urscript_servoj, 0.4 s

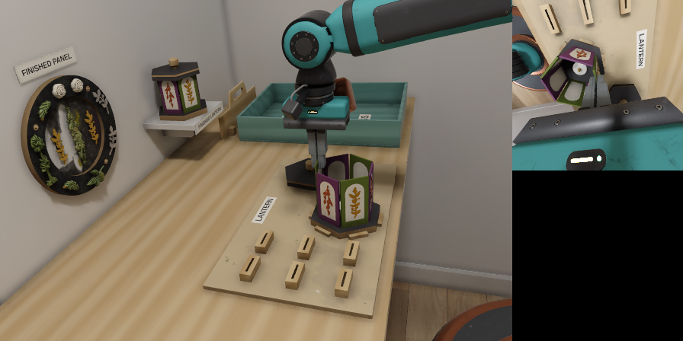R joints 23 -13 115 0 78 86, 483 -178 134, 0 0 -100, 95 -32 0, 2. Camera 544 559 512, 7 -88 -46, -99 -2 -11
servoj([0.3981, -0.2267, 2.0095, -0.0001, 1.3552, 1.4983])
rq_move(251)

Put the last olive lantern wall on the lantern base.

servoj([0.3980, -0.2243, 2.0311, 0.0000, 1.3321, 1.4983])
rq_move(255)
